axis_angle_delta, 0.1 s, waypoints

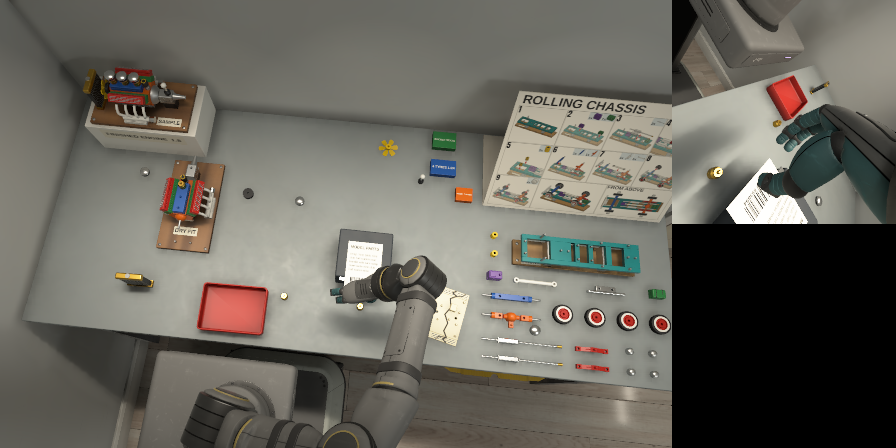R 326 -206 117, 15 4 -99, -20 98 0, 39, tips 13 14 104, 18 65 105, 4 65 105. Base. Camera 136 -186 1153, 31 3 -95, 11 -99 0

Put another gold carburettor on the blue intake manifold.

position: -0.8 -1.6 -7.5; rotation: 0.12 -0.88 -0.45 1.0; gripper: 3.9; thumb: 0.0 0.0 0.0; index: 0.0 0.0 0.0; middle: 0.0 0.0 0.0
base: 0.0 0.0 0.0
